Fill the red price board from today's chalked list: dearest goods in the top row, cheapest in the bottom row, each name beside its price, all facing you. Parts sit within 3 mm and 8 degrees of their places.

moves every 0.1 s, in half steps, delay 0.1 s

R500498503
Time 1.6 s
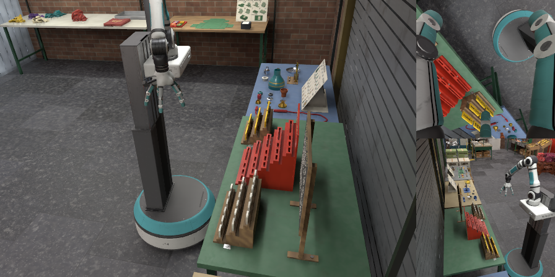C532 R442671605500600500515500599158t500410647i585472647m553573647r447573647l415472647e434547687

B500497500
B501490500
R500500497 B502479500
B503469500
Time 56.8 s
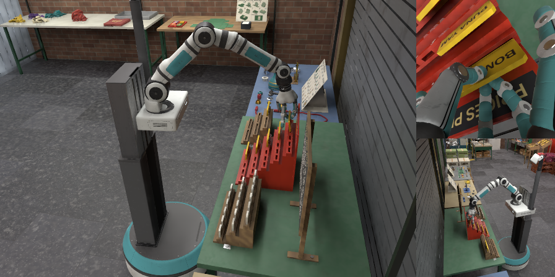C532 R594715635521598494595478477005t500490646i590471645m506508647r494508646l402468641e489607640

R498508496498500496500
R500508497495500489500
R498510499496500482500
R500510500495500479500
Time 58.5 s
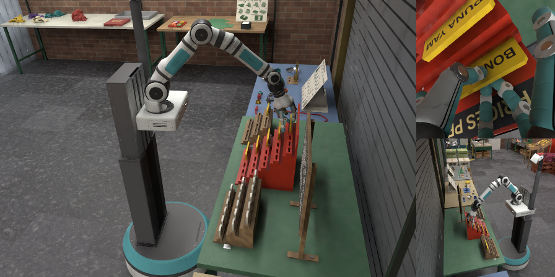C532 R595719635541591489588458478009t500490646i589471645m507511648r493511648l402468641e486604641

Rt500499500m500500499r500500499l501500501
Rt500498499m501501499r499501499
Rt500494499i504499498m504504499r497504499l498499499
Rt500493500i513496492m503503499r497503499l492497494
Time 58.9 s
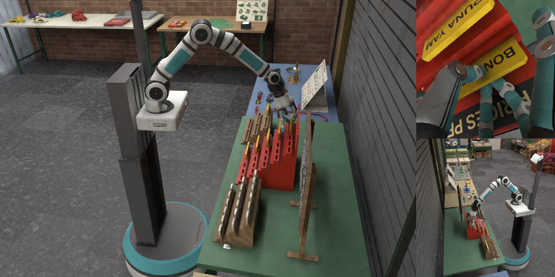C532 R595719634541591489588458478012t500487645i589471645m508512647r492512647l402468641e486604641

Rt500495501i518494489l490497493
Rt500499501i517494488r499500500l493498495
R497488498i512496491l496499496
R497474498m500499500l496499496
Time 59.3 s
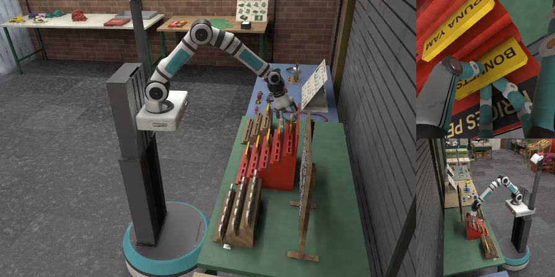C532 R595719634541591489588458478020t500482646i608465634m510515647r490515646l394465635e486604641

R493462492l493498494
R488458486i503499497
R473472463500500503500
R453492436
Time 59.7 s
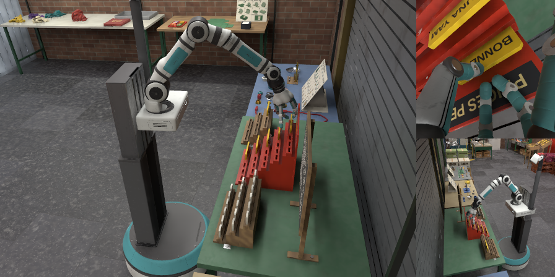C532 R593712633541591489588458479019t500483646i611464631m510514647r490514646l387463629e482601641

R440512416502500504500i503499497
R435520410502500504500i503499497
R433522409501500506500
R432524410501500506500
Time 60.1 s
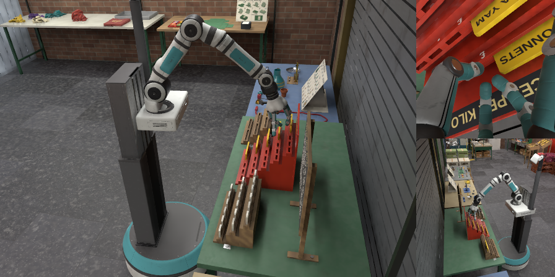C532 R581715615538592490589460478019t500483646i611464631m510514647r490514646l387463629e476597634

R433524412501500506500
R435524410501500506500
R433522409501500508500
R432522410501500508500
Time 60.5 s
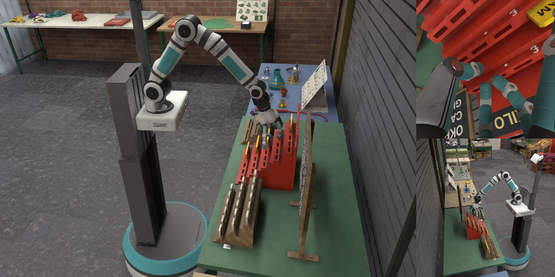C532 R567720596535593491591464478019t500483646i611464631m510514647r490514646l387463629e472596627

R433524412501500508500
R435524410501500508500
R435524410501500508500
R432524410501500508500
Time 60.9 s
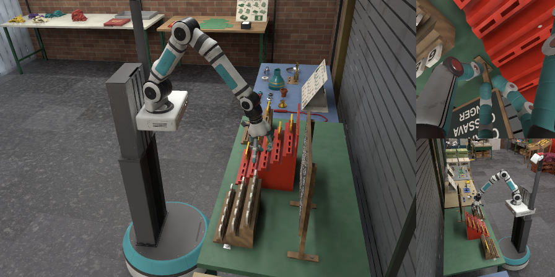C532 R553726577529595493593470478019t500483646i611464631m510514647r490514646l387463629e470596619

R433522412501502506500
R433522412501502506500
R433524412501500508500
R433524412501500508500
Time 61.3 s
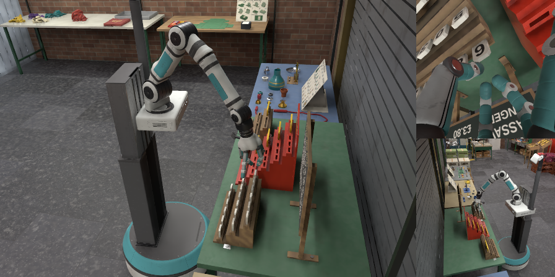C532 R539731558524597495594475477019t500483646i611464631m510514647r490514646l387463629e468599609

R433524412501500508500
R433522412500500507500
R435522413500500507500
R435524413500500507500
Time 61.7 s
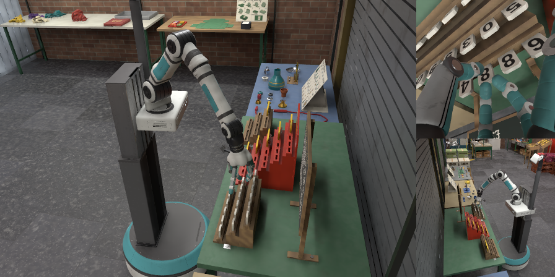C532 R525737539519598496595481477019t500483646i611464631m510514647r490514646l387463629e466603598

R435524413501500508500
R433524412
R432522413501502506500
R434524414501502506500
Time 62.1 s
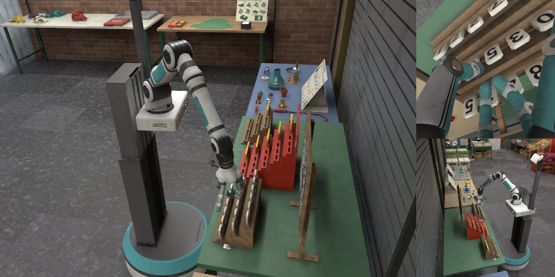C532 R511742519515599497596485477019t500483646i611464631m510514647r490514646l387463629e463610587

R441530422499500504500
R448540432499500504500
R463542453
R479540475
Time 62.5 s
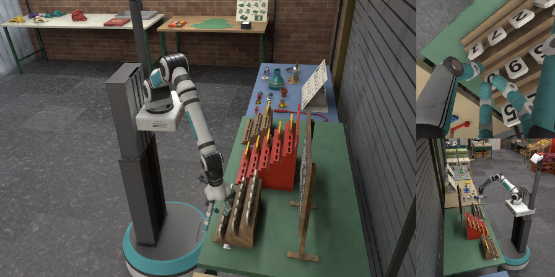C532 R499750503511599498597489477019t500483646i611464631m510514647r490514646l387463629e459620576

R490526493
hold
R499498502
R499498502499500502500
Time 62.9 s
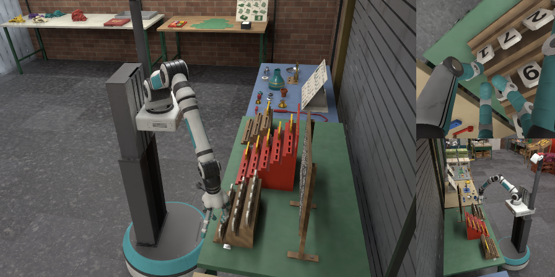C532 R497755501511599498597489477019t500483646i611464631m510514647r490514646l387463629e459625572

hold
hold
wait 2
R499496504
R500496507
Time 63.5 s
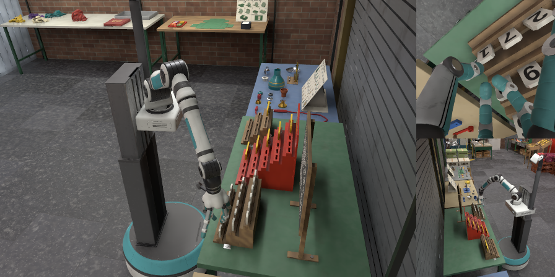C532 R497755501510599498597490477019t500483646i611464631m510514647r490514646l387463629e459625572

hold
hold
R499500502
R502518501
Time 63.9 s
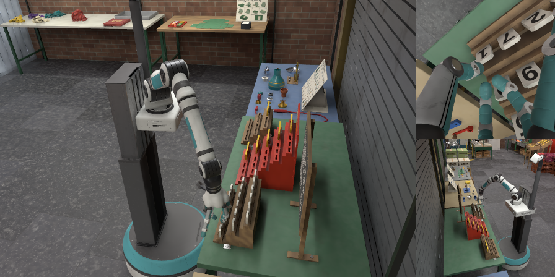C532 R497755501510599498597490477019t500483646i611464631m510514647r490514646l387463629e459625572

R503536502
R503544502
R502540501
R499534504
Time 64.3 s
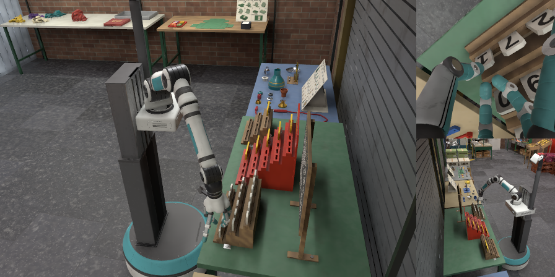C532 R498763501510599498597490477019t500483646i611464631m510514647r490514646l387463629e460629570

R498524503
R499518502
R499516502
R499512502
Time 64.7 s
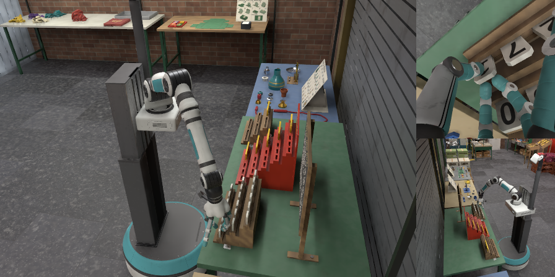C532 R498768501510599498597490477019t500483646i611464631m510514647r490514646l387463629e461633568

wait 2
R498496503
Rt500501500i502499498m499499500r501499500
Rt500504500m497496500r503496500
hold
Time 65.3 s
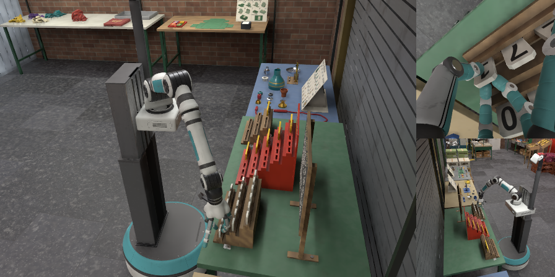C532 R498769501510599498597490477018t500483646i612464630m510514647r490514646l387463629e462634568

Rt500504500m497496500r503496500
Rt500504501m497496500r503496500
Rt500504501m497496500r503496500
Rt500499500r503495500
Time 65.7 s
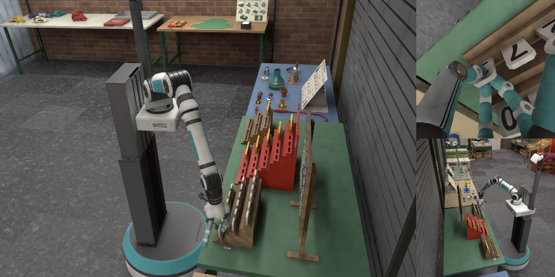C532 R498769501510599498597490477008t500488647i613463629m507510647r493510647l387463629e462634568

Rt500504497i499500500m497496497r502497497
Rt500509494i497501503m494493494r505493494l503501502
Rt500515491i494502505m492490491r508491491l506502505
R499496502t500515491i494502506m492490492r508490492l506502505
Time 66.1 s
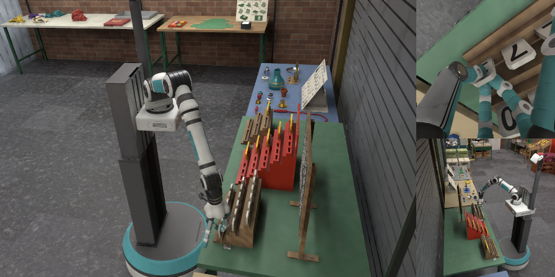C532 R498769501510599498597490477006t500488646i610464632m506508647r493508646l389464631e462634568

R499484502t500514492i493503505l506502505
R499472502i494502505l506502505
R499462502i495502504r507491493l506502505
R499454504l506502504
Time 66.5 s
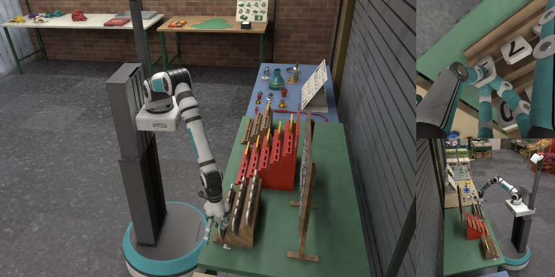C532 R498766501510599498597490477005t500489646i601467639m506508646r494508646l396466637e461633569

R501432508i499500500l506502504
R503416517l506502504
R508406533l506502504
R514410552i496501502
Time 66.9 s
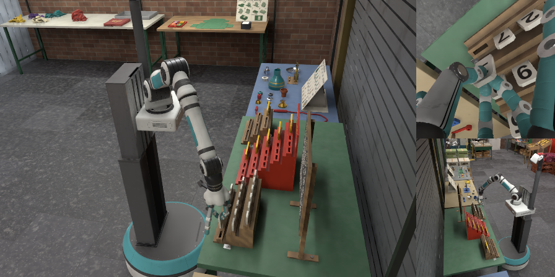C532 R499751503510599497597489477005t500489646i599468640m506508646r494508646l403468641e459623573

R520428574502500501500i494502503l502501501
R525450591
R530472601i494502503
R532490605i495502503r507491494l502500501
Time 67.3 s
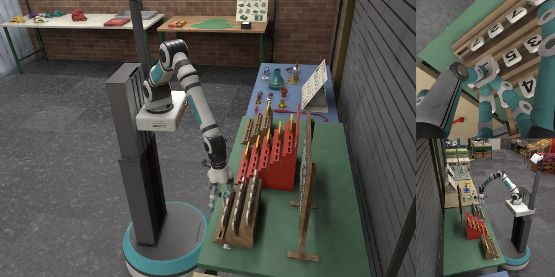C532 R504738520510599497597490477005t500489646i594469643m506508646r494508646l406470643e459609586

R531506607502500501500
R529514606
R530518604502498501500
R530520604
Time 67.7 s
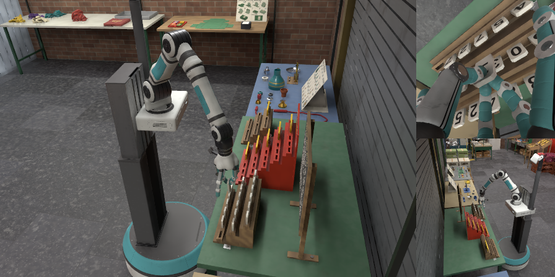C532 R511739542509600498597491476005t500489646i589471645m506508646r494508646l408470644e462602597

R530520604502500501500
R529518606
R529518606502500501500
R530518604
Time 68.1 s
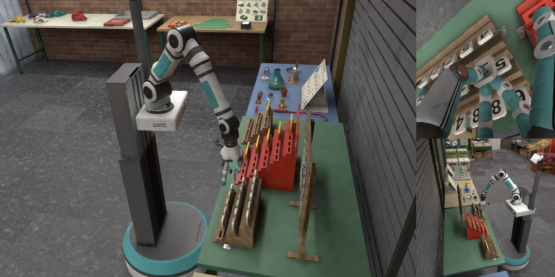C532 R518744565508600498597492477005t500489646i589471645m506508646r494508646l408470644e467600605

R530520604
R530520604
R529520603502500501500
R529518603
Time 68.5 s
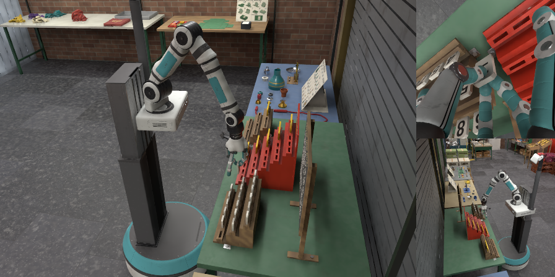C532 R525749587507600498597493477005t500489646i589471645m506508646r494508646l408470644e473600614

R531518602
R529520603
R526522596
R525524585
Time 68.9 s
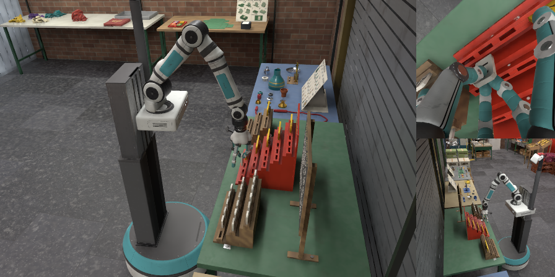C532 R531753609506600498597494477005t500489646i589471645m506508646r494508646l408470644e479601624

R518528560
R510532534t500514491r508492494
R503528512
R499522502
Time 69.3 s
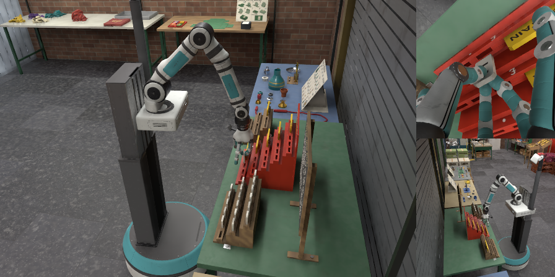C532 R535760621506600498597494477005t500489646i589471645m506508646r494508646l408470644e486605630

R496512499
hold
hold
hold
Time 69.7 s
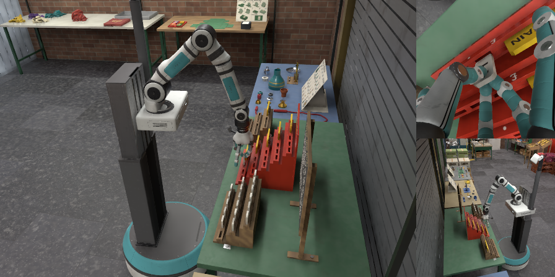C532 R535762621506600499597493477005t500490646i589471645m506508646r494509646l408470644e488607630

hold
hold
R498498496
R499500494
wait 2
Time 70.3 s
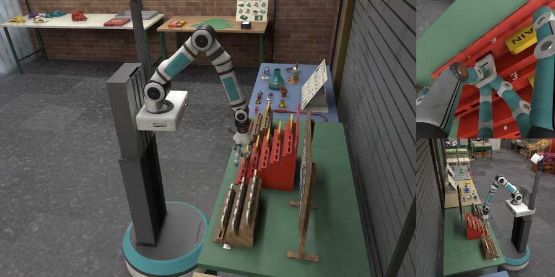C532 R535762620506600499597493477005t500490646i589471645m506508646r494509646l408470644e488607629

hold
R498500499
R498504499500502503500
R500508500501502506500
R500510500500502503500
R500510500
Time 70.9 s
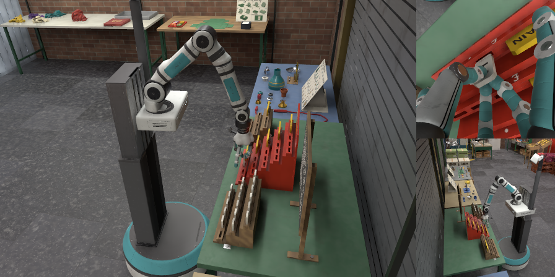C532 R535764620504600499597496476005t500490646i589471645m506508646r494509646l408470644e490609629

R498510499
R498510499
R497510498
R497510500
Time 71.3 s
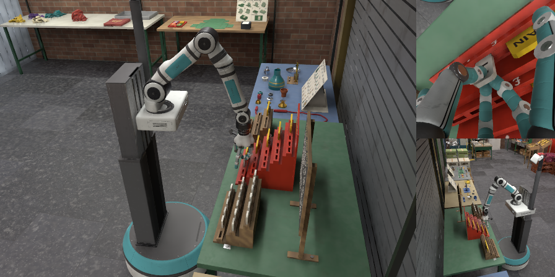C532 R535766620504600499597496475005t500490646i589471645m506508646r494509646l408470644e491611629

R498510499
R498510499m491490493r507491494
R498510499
R498506499
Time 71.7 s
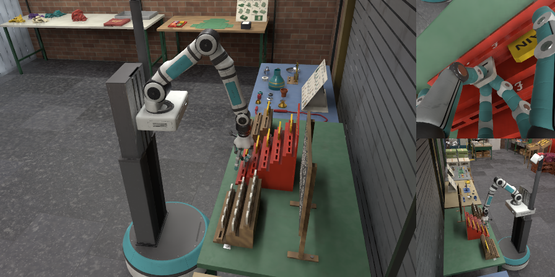C532 R535769620504600499597496475005t500490646i589471645m506508646r494509646l408470644e493612629

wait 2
Rt500509495m494493495r505494496
Rt500502499m499498499r501499499
Rt500499500m500501500r500501500
Rm500501500r500501500
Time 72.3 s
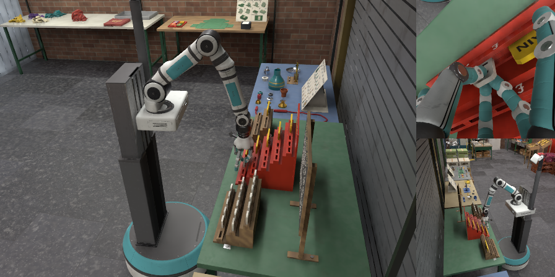C532 R535770620504600499597495475007t500489646i589471645m506509647r493509647l408470644e493613628

Rt500500499m500501500r500501500
Rt500499499m501501499r499501499
Rt500496499m502503499r498503499
Rt500494500i510497495m503504500r497504500l491497495
Rt500496501i513496492m503504500l488496492
Ri513496492m502502500l489497493
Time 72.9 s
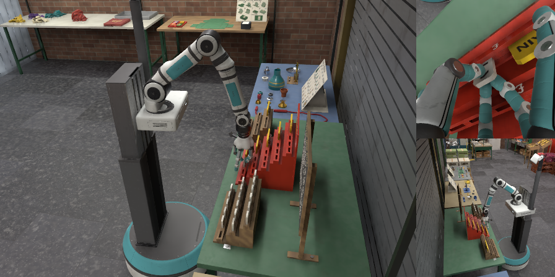C532 R535770620504600499597496475014t500484645i591470645m509512646r491512646l406469643e493613628

R498494499i510496492l489497491
R498482499i511496491l490497491
R498468499i509497492
R497458498l493498494
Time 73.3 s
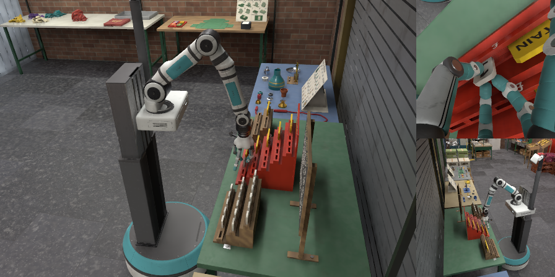C532 R535768620504600499597496475019t500482647i606465635m510514646r490514647l394466635e493612629

R495448494l494498495
R494436478i502500499
R490430456i501500499
R484442427
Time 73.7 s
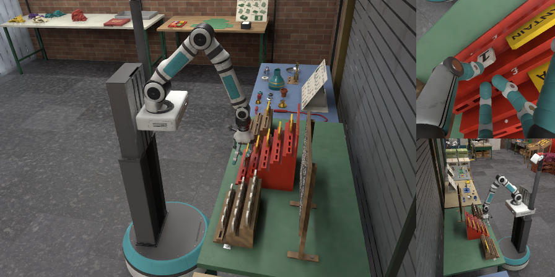C532 R535757619505600499597495476019t500482647i612463629m510514646r490514647l388464630e485605629

R480460406500500500500
R480478396500500497500i503499497
R478490395i504499496
R479496393498500499500
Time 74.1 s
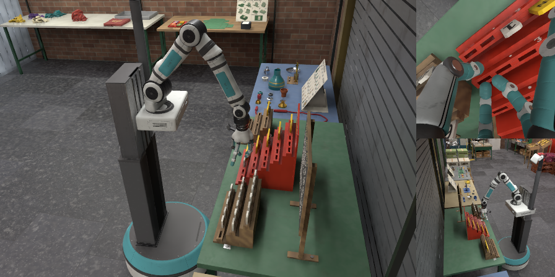C532 R531748600506600499597494476019t500482647i609465632m510514646r490514647l388464630e477600621

R479498393i503499497
R478498395498500499500i502499498
R478498395
R478496395497500498500i503499497
